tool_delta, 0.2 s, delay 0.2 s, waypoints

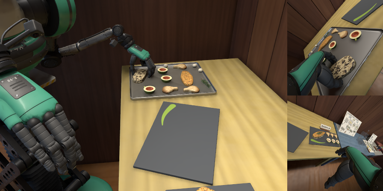R -172 278 310, 0 100 0, 85 0 -52, 96, tips 15 -12 123, 21 106 124, 4 106 125, -13 107 122, -28 104 102. L -28 486 1011, 0 100 0, -95 1 31, 63, tips 15 -7 124, 24 -85 125, 6 -85 125, -10 -40 66, -21 -39 60. Base. Camera 504, -2 51 86, 100 4 0

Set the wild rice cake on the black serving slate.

R502500499500500500500 L500504502499501500482t500489500i500510500m500510500r500501499l500500500
